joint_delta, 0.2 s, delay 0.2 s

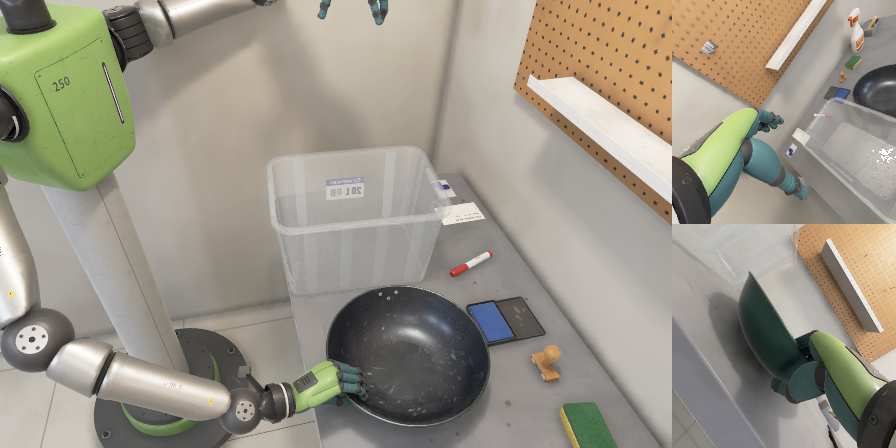R joints 42 32 -61 48 -7 27 38, 707 -220 38, 63 24 -74, 43 69 59, 18, tips 16 30 125, 26 64 125, 4 62 125, -13 62 121, -28 67 109. L joints 101 49 -59 95 73 -103 41, 562 276 571, 0 0 -100, -100 -4 0, 96, tips 15 12 123, 21 -106 124, 4 -106 125, -13 -107 122, -28 -104 102. Camera 807 -667 881, -21 72 -66, 96 28 0

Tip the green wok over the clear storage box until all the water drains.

R501527492543500480516553t499471500i496528501m500527501r500525501l500527498
